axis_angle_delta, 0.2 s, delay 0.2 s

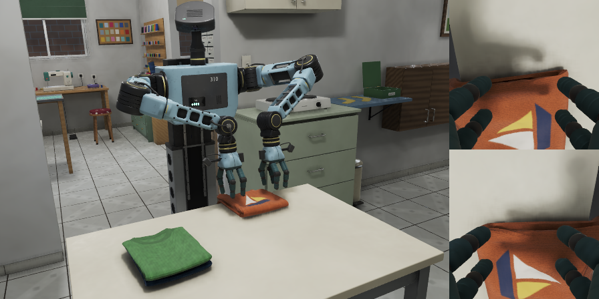R 457 -57 72, 16 0 -99, -99 0 -16, 61, tips 19 -39 131, 19 39 131, -19 40 131, -19 -41 131. L 457 109 69, 16 0 -99, 99 -1 16, 61, tips 18 39 131, 19 -38 131, -19 -41 131, -19 40 131. Base. Camera 1503 -558 548, -87 40 -27, 42 90 -4

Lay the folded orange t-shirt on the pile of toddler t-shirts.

right position: 0.0 -0.1 0.3; rotation: 0.10 -0.99 0.09 0.8; gripper: 6.2; thumb: 0.0 0.0 0.0; index: 0.0 0.0 0.0; middle: 0.0 0.0 0.0; ring: 0.0 0.2 0.0
left position: 0.0 0.0 0.3; rotation: -0.03 -1.00 0.07 0.8; gripper: 6.1; index: 0.0 0.0 0.0; middle: 0.0 0.1 0.0; ring: 0.0 0.0 0.0
base: 0.0 0.0 0.0
